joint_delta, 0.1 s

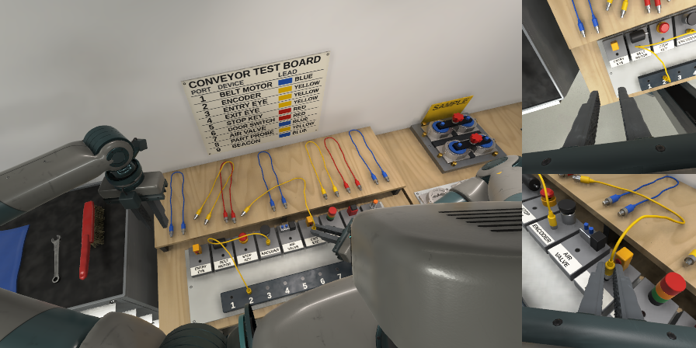R joints 49 45 -121 129 -31 -58 90, 400 -90 935, 61 51 -61, 65 -76 1, 14. L joints 117 65 -121 126 102 -85 47, 428 361 1209, -16 3 -99, -17 -99 0, 30. Torso joints 936. Base. Camera 78 122 1861, 54 -7 -84, -23 -97 -6

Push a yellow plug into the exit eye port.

R500500500500500500500487 B500500500
